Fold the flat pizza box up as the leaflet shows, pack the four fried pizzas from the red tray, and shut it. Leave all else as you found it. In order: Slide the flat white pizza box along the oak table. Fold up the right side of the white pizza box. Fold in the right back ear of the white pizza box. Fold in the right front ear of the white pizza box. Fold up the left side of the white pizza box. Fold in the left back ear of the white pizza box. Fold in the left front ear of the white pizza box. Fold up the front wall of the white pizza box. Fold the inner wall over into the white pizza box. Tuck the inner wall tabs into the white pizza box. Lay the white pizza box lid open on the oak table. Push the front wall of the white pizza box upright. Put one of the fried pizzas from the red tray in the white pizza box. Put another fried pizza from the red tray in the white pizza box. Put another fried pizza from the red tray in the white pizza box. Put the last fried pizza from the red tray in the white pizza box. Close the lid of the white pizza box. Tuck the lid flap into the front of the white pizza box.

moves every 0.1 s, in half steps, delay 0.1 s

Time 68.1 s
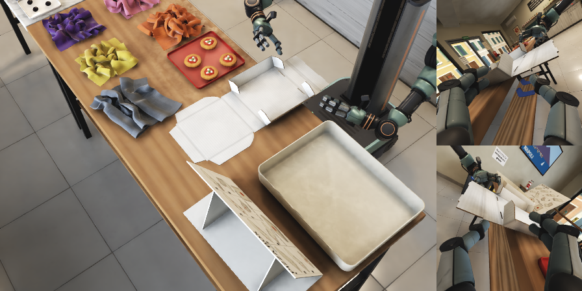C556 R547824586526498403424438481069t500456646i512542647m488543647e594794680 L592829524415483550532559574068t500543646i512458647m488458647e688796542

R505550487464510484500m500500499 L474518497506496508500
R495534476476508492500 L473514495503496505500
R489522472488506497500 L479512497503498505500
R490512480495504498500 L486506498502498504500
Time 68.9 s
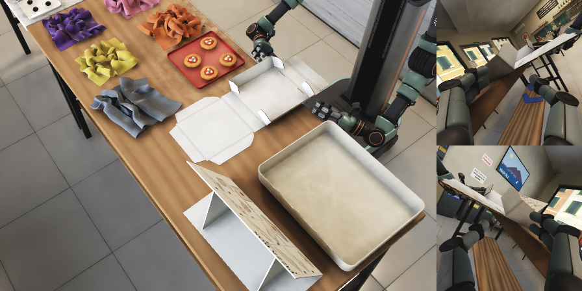C556 R544833579517476405419442500069t500456646i512542647m488543647e589797663 L585833523415475547526558577069t500543646i512458647m488458647e676796540

hold
hold
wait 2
R504496503 L504496505
R505496502 L507496505
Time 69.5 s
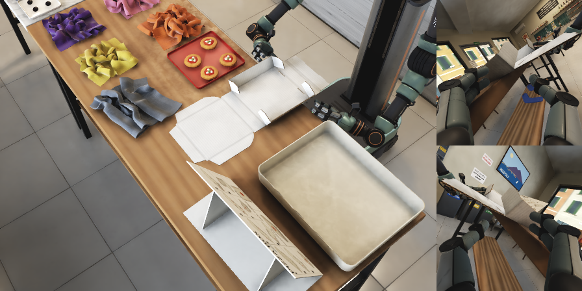C556 R544833579517476405419442500069t500456646i512542647m488543647e589797663 L584833523415475547526558577069t500543646i512458647m488458647e675796540

hold
hold
hold
R508492489492498497500 L492492511505502506500
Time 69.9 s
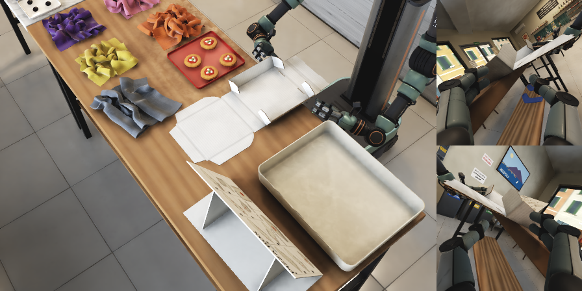C556 R545833579517476405419442500069t500456646i512542647m488543647e590797663 L585833524415475546526558577069t500543646i512458647m488458647e677796541

R515486477484496494500 L483486524511504513500
R522486472488492493500 L479486530509506509500
R523490473496488495500 L481490529505510502500
R524494477504482494500 L485492529505518496500
